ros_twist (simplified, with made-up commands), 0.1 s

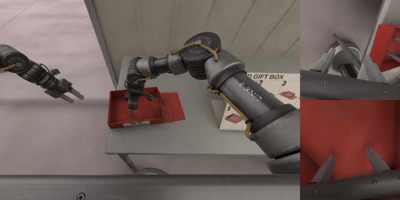R 507 99 825, 0 18 -98, -100 1 0, 72. L 512 384 901, 0 -43 -91, -1 -90 43, 66. Base. Head 0 55. Camera 122 0 1446, 57 0 -82, 0 -100 0

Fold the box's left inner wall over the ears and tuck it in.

right_twist: {linear: {x: -0.120, y: 0.030, z: 0.178}, angular: {x: -0.55, y: -0.04, z: 0.21}}
right_gripper: {position: 0.046}
left_twist: {linear: {x: 0.000, y: 0.000, z: 0.000}, angular: {x: 0.00, y: 0.00, z: 0.00}}
left_gripper: {position: 0.066}
cmd_vel: {linear: {x: 0.000, y: 0.000}, angular: {z: 0.00}}
head: {pan: 0.00, tilt: 0.00}
